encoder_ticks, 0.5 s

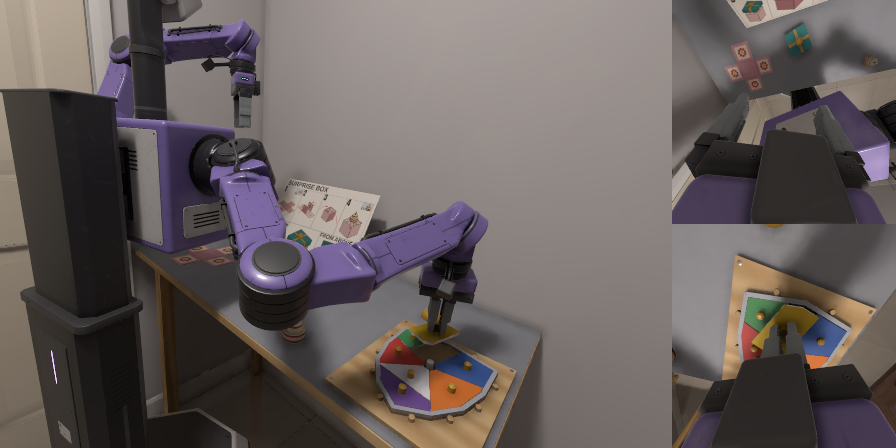R joints 122 139 72 110 -66 -118 -3, 208 -627 73, 12 5 -99, 27 -96 -1, 11. L joints 155 15 79 95 10 -116 76, 295 -23 441, 0 0 -100, -61 -79 0, 94. Torso joints 686. Base. Camera -387 -677 399, 87 43 -24, 46 -88 8
3433,3633,2864,3295,1300,704,2017,11,3806,2224,2946,3130,2167,731,2915,94,686,0,0,2048

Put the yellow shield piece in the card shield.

3439,3643,2840,3273,1256,738,1966,0,3806,2223,2946,3128,2168,729,2915,94,686,0,0,2048
